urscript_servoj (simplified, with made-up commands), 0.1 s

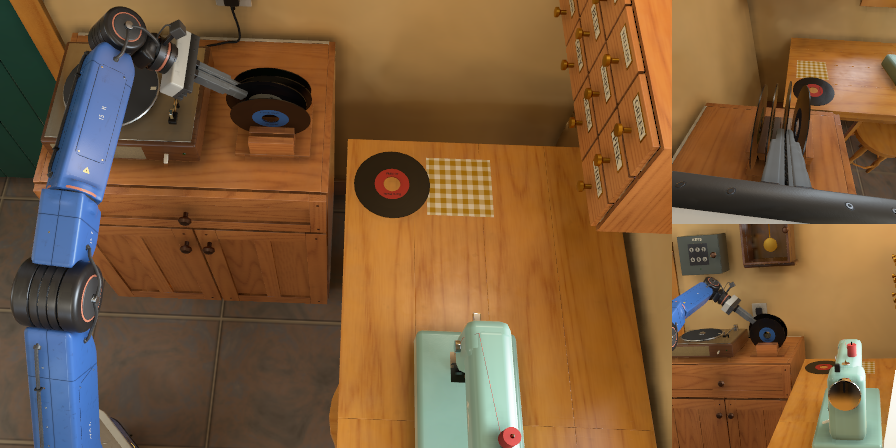R joints -40 36 48 -49 87 -94, 1087 340 958, 58 -50 -65, -71 -70 -9, 1. Camera 631 -438 2131, 30 32 -90, 73 -68 1
servoj([-0.6981, 0.6201, 0.8295, -0.8562, 1.5237, -1.6362])
rq_move(253)

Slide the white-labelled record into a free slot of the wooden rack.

servoj([-0.6913, 0.6145, 0.8705, -0.8565, 1.4950, -1.6137])
rq_move(254)
